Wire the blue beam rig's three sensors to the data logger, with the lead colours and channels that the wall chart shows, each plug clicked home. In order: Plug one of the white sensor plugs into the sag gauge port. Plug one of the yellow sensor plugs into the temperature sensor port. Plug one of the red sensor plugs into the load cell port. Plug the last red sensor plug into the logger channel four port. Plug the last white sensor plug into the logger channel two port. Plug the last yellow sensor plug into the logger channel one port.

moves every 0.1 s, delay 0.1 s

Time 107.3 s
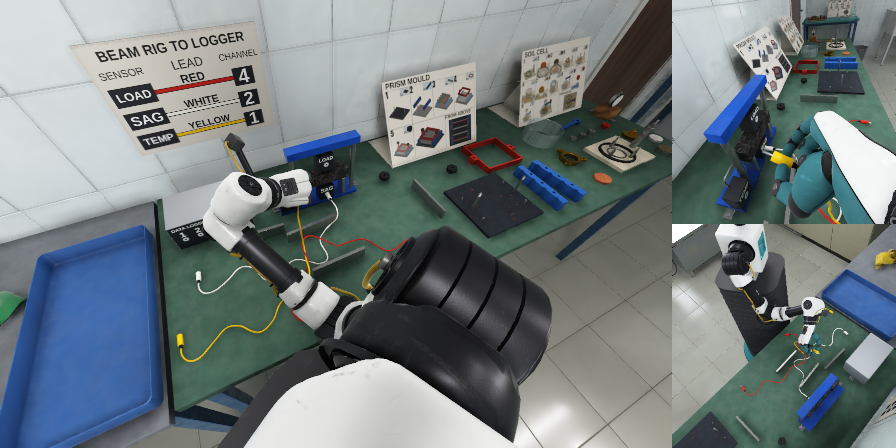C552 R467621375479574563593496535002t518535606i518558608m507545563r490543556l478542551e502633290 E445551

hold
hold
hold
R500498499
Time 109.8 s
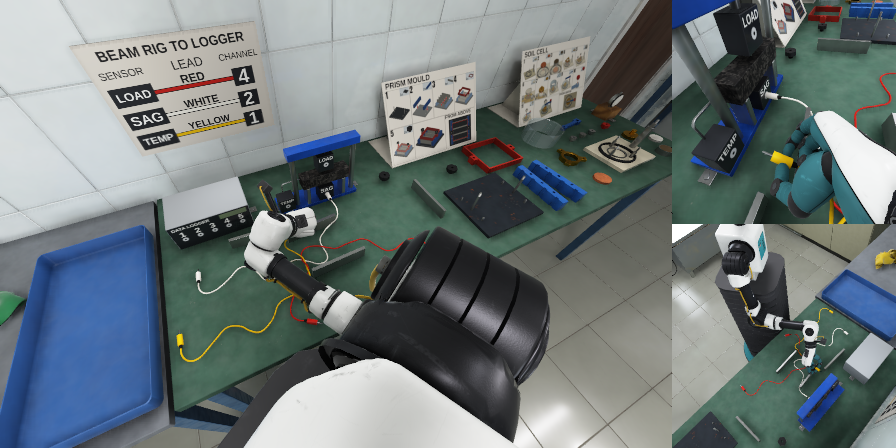C552 R467664382467579551590510542002t518535606i518558608m507545563r490543556l478542551e514634289 E445551

R500498499
Rt501506498i501494498
R500498499t501507497i501493497
hold
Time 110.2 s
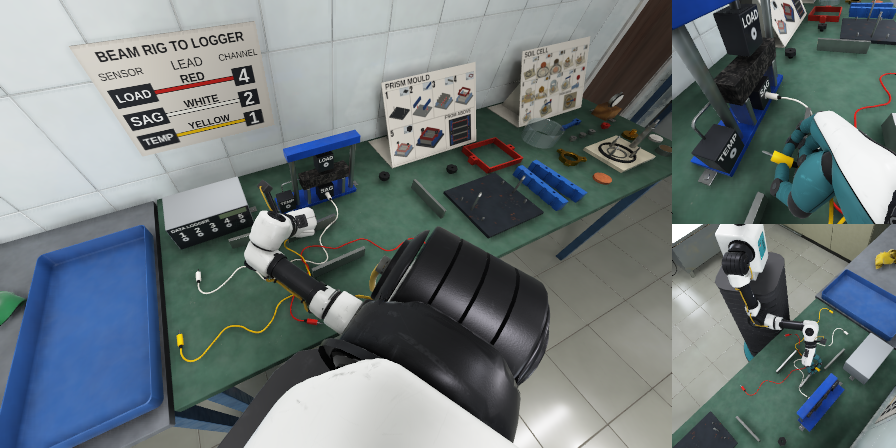C552 R467664382467579551590510542001t518535606i519558608m507545563r490543556l478542551e514634289 E445551

hold
Rt501506498i501494497
hold
hold
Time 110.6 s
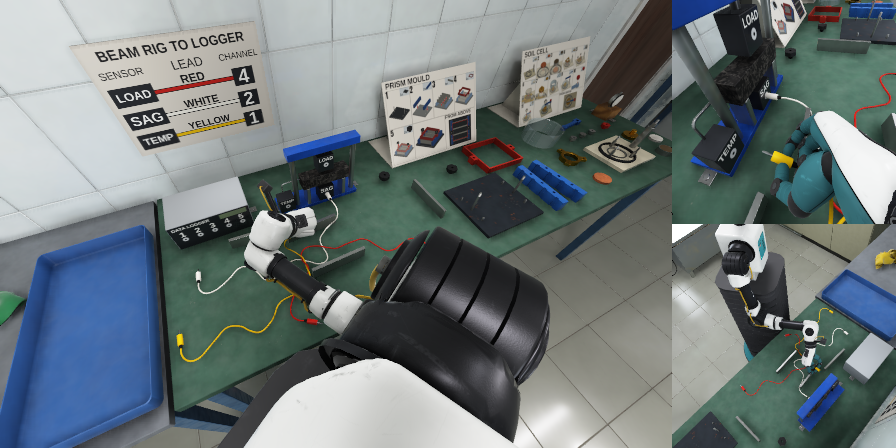C552 R467664382467579551590510542001t518535606i518558608m507545563r490543556l478542551e514634289 E445551

R497500504496500498500t500505498
R494501510492500496500i501495497
R492503516488499495500t500506497i501494497
R490504518486498494500t501505498i501495497
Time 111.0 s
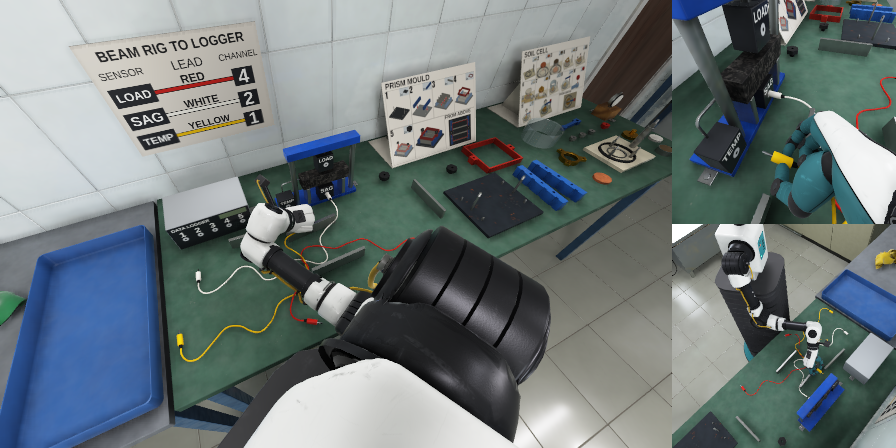C552 R465665385470584544590510542001t518535606i518558608m507545563r490543556l478542551e511633293 E445551

R490504518486499493500t501506497i501494497
R492505516488499494500t501507497i501493496
R495508510492499496500t501509496i502492496
R498511503496500498500t501510495i502491495
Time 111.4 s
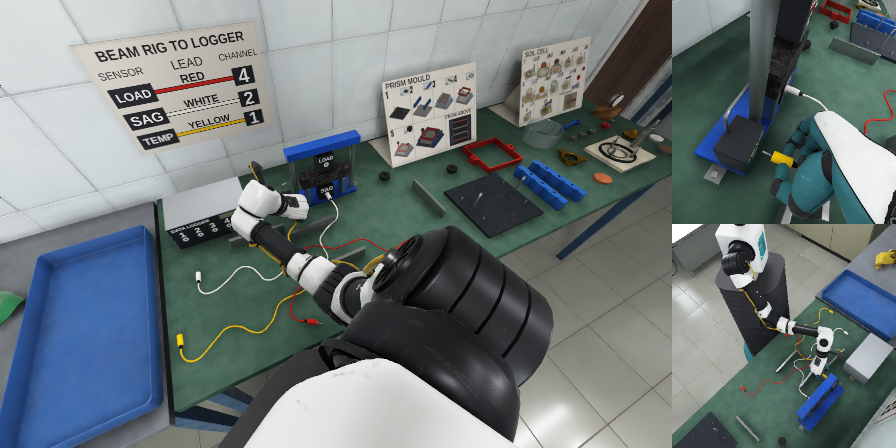C552 R462668392477594526590510542001t518535606i518558608m507545563r490543556l478542551e501627304 E445551

R499507500t501508496
Rt501505498i500495497
hold
hold
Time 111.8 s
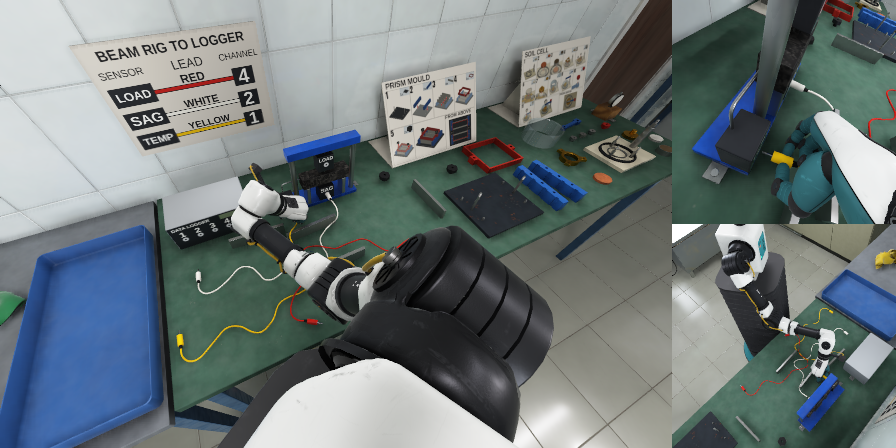C552 R462671392478595524591510541001t518535606i518558608m507545563r490543556l478542551e498625306 E445551

hold
hold
R500498499500501500500
R500498499500502500500
R499498499500503500500
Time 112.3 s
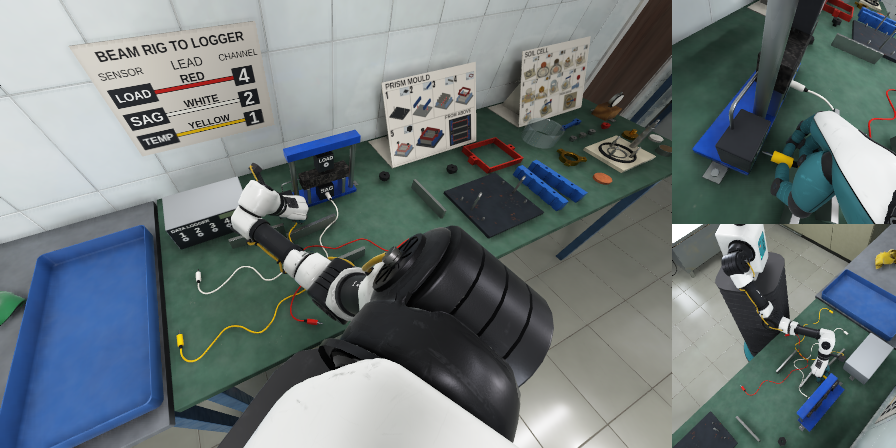C552 R462671392478595524591510541001t518535606i518558608m507545563r490543556l478542551e498625306 E445551

hold
R500498499500502500500
R500499500500502500500
R498498502
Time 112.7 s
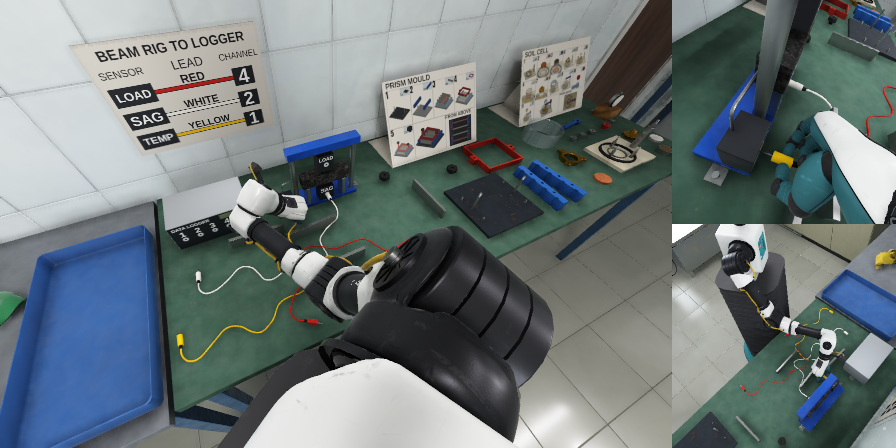C552 R461671392479595525592510537001t518535606i518558608m507545563r490543556l478542551e497625306 E445551

R497498503
R498498504
R499498502
Rt501506497i501493496
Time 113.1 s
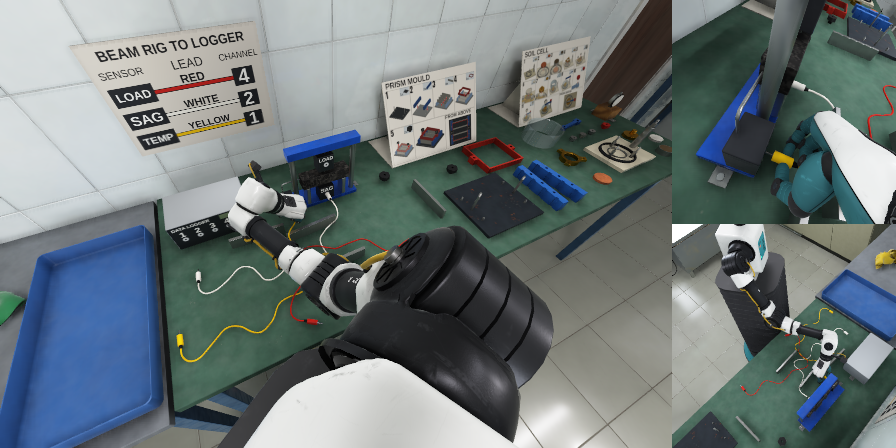C552 R461672394480595525593510537001t518535606i518558608m507545563r490543556l478542551e495623308 E445551

Rt501508497i501492496
Rt502509496i502490495
Rt502513493i503487493
R498498501501501500500t503520488i504481488m500500501
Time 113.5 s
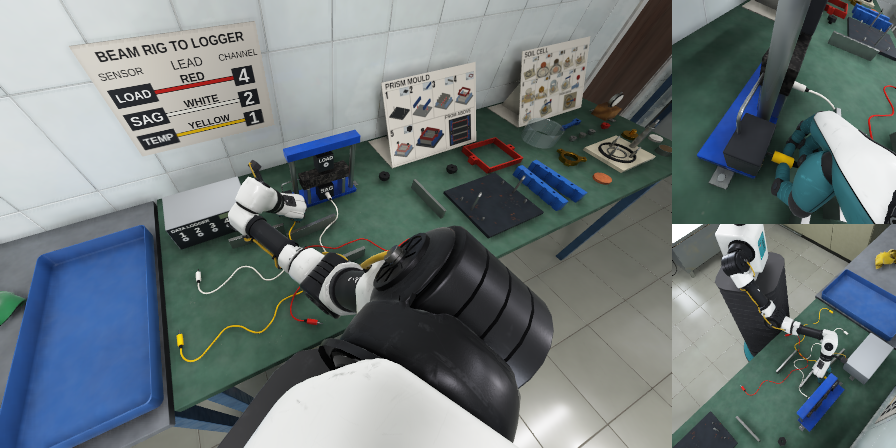C552 R460672394479595525592510537001t518536606i518558607m507545563r490543556l478542551e495623308 E445551

R497498503501502500500t504523484i505478484
R496497504500502500500t504523485
R496497505m500500499
R496497505500501500500t504522486
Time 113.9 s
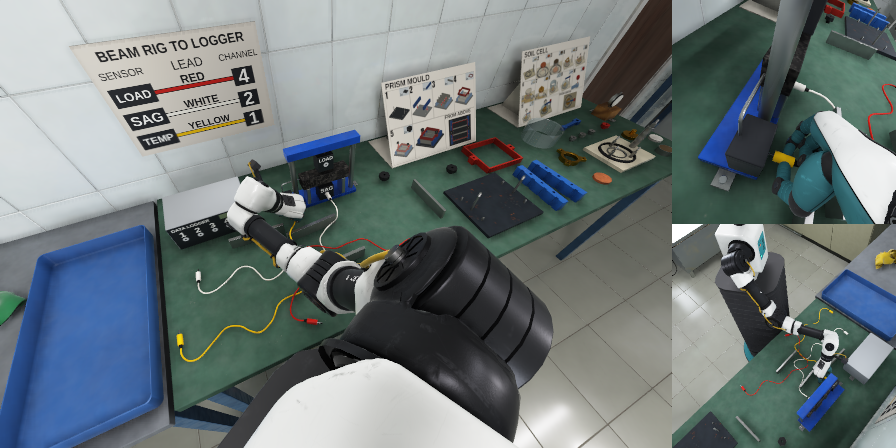C552 R460672395480595526593510534000t517537605i519558607m506545563r490543556l478542551e493622309 E445551

R495496505500502500500
R494496506
R494496507501501500500
hold
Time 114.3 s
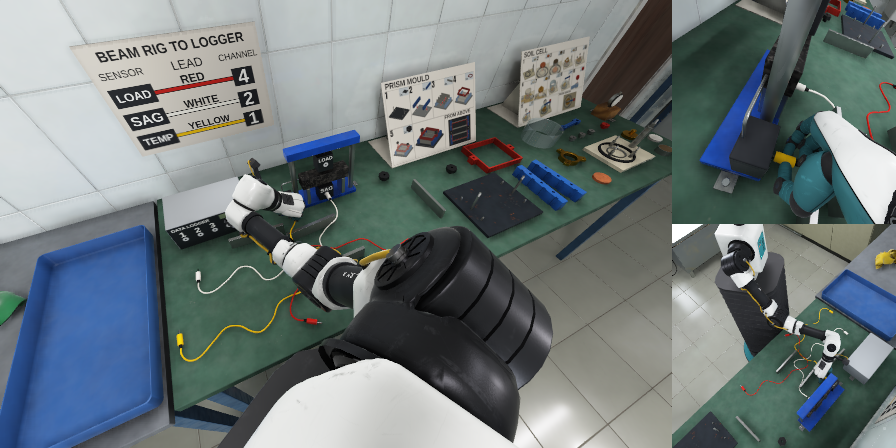C552 R459672396481595525594510532000t516538605i518558607m507545562r490543556l478542551e491621311 E445551

hold
hold
R494496505
R494495505
R493494505
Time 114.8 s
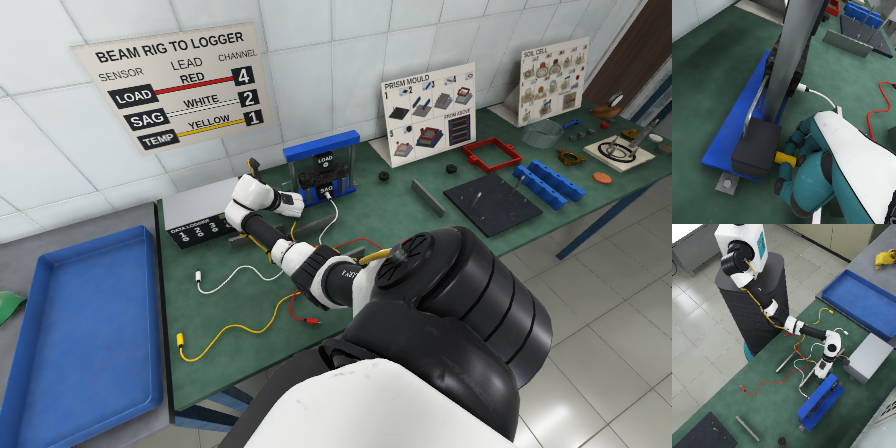C552 R459672397482595526595510531000t515538604i518558607m507545562r490543556l478542551e490620311 E445551

hold
R493493505
R494494505
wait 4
R493494505
R492493505
R492492505
R493491505
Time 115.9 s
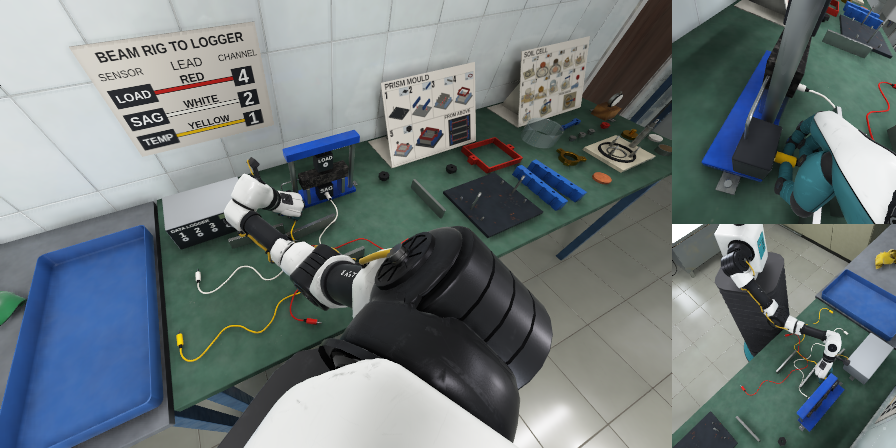C552 R459672397482595526595510531000t515538605i518559607m507545562r490543556l478542551e490620311 E445551

R494492505t506522485i506476484
R495493506
R494494506
R494495505
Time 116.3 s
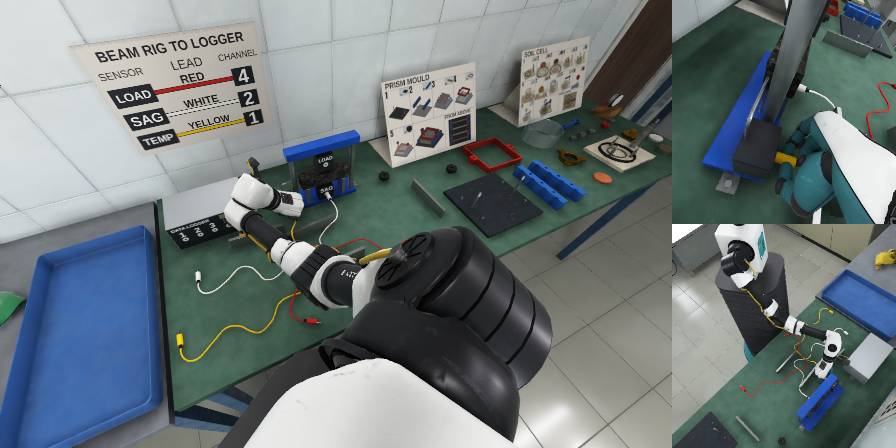C552 R459671397482595526595510531000t515538605i518559608m507545562r490543556l478542551e490620311 E445551

R494494505
hold
hold
R492493504
hold
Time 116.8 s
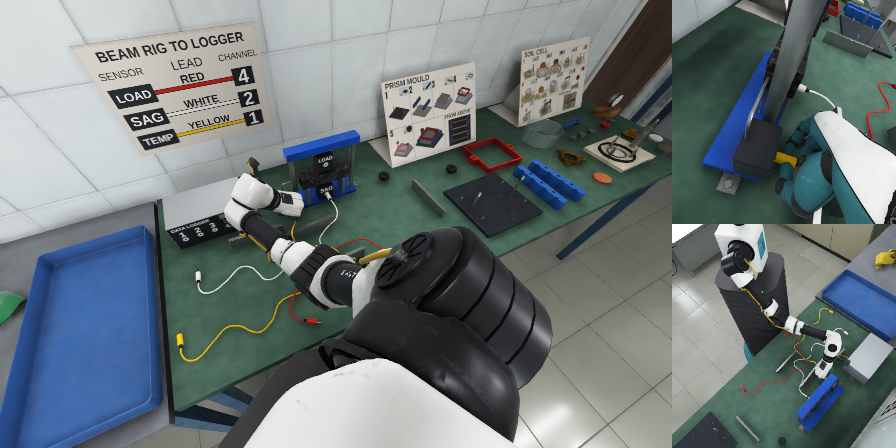C552 R459671397482595526595510531000t514538605i518559608m507545562r490543556l478542551e490620311 E445551

R492492505
R493491505
R494492506
R495493506501499501500i506475481
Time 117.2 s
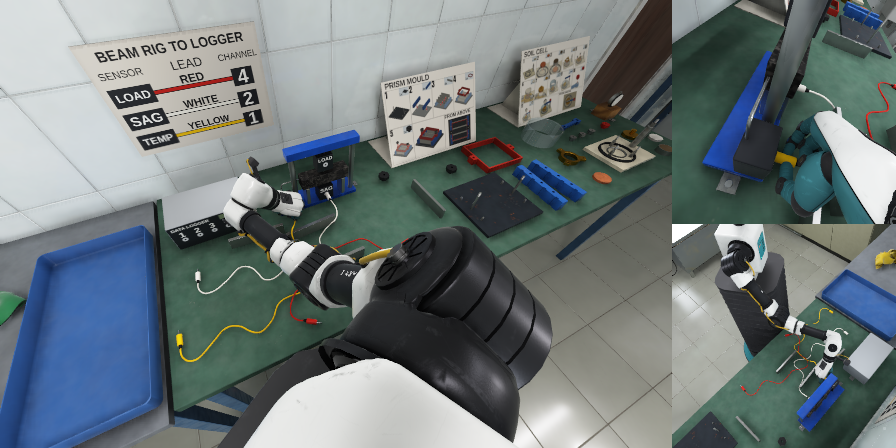C552 R459671397482595526595510531000t514539605i518559609m507545562r490543556l478542551e489620311 E445551

R495494506
R495495506
hold
R494495505
R493494505
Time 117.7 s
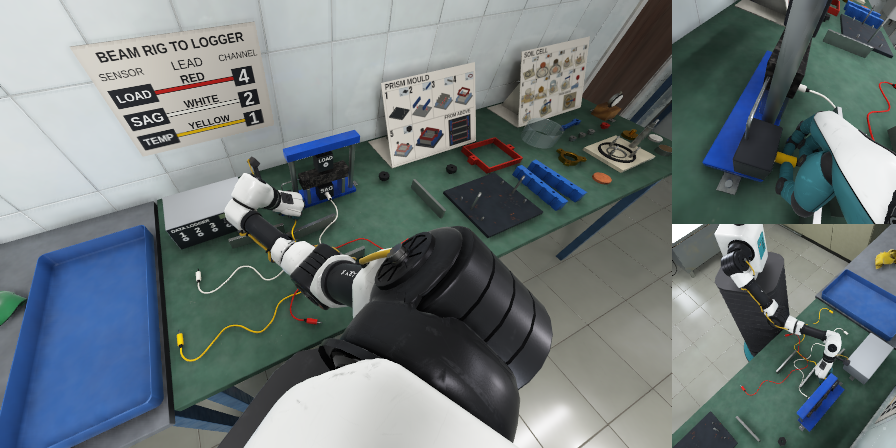C552 R459671397482595526595510531000t514539605i518559608m507545562r490543556l478542551e490620311 E445551

hold
hold
R494494504500500500500
R495495504
R496497504499500500500
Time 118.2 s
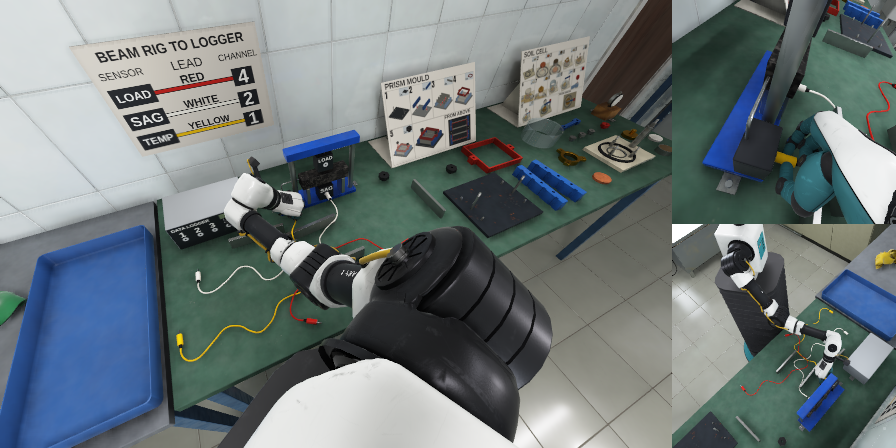C552 R459671397482595525595510530000t514539605i518559608m507545562r490543556l478542551e489620311 E445551

R496498503
R496498503499499500500
R497498503499499500500
R497498503499500500500
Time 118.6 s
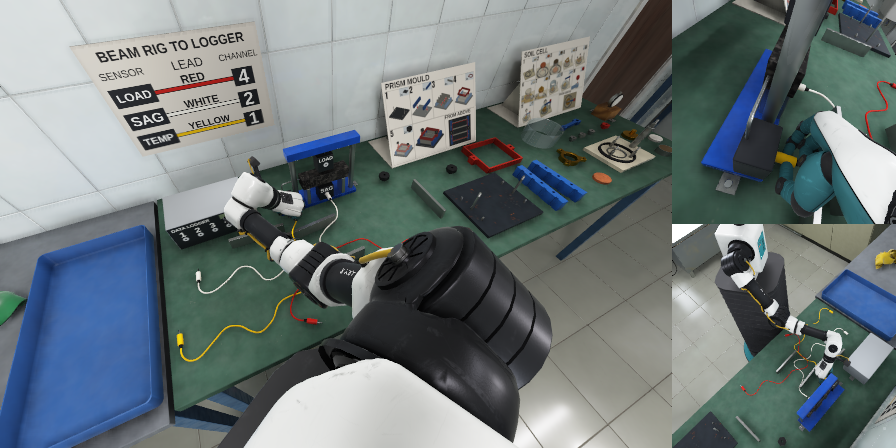C552 R459672397482595524595510530000t515539605i518559608m507545562r490543556l478542551e489619312 E445551

hold
R496498504
R496499504499500500500
hold
